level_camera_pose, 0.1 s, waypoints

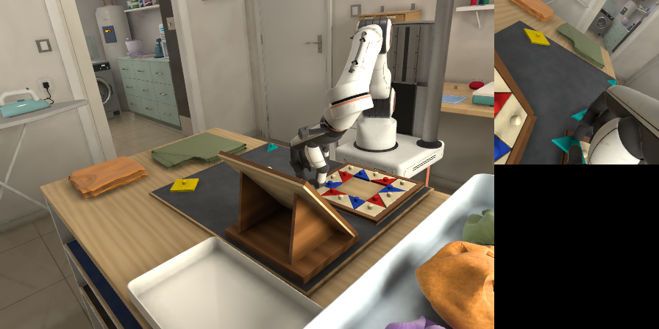R 124 454 863, 0 100 0, -45 0 90, 1, tips 24 49 154, 26 80 157, 10 62 94, -14 59 84, -30 58 76. Base. Camera 510, -4 40 92, 99 10 0
R531614466500600500455500590001t500500500i500500500m500500500r500500500l500500500 B500500500

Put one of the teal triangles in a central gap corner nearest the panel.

R536613467500600500435500576000t500502499i500498499l501500500 B500501500
